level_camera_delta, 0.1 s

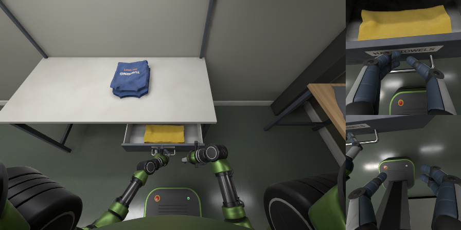R 114 816 209, 0 100 9, 100 0 1, 72, tips 0 -45 146, 12 44 146, -12 44 147. L -68 928 312, 0 71 70, 98 12 -12, 12, tips 0 15 145, 12 -14 146, -12 -14 147. Base. Head 0 57. Camera 1668, 0 84 54, 100 0 0

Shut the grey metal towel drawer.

R500500500500500500501t500500500i500500500m500500500 L500499528500500500502t500501500i500497502m500500500 B500500500
